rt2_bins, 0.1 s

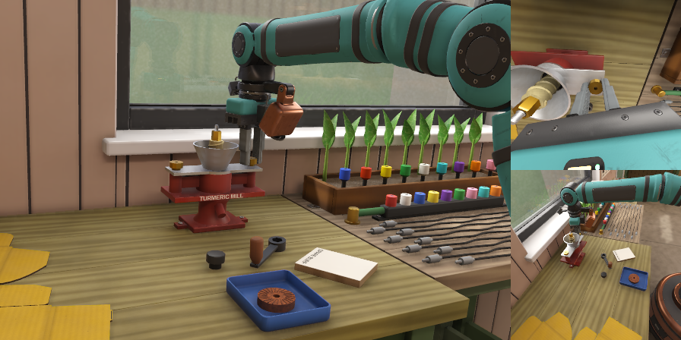R 863 169 134, 0 0 -100, 40 -92 0, 23. Camera -183 552 372, 91 -34 -23, -34 -94 7

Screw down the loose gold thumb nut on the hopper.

0 128 128 128 128 128 128 174
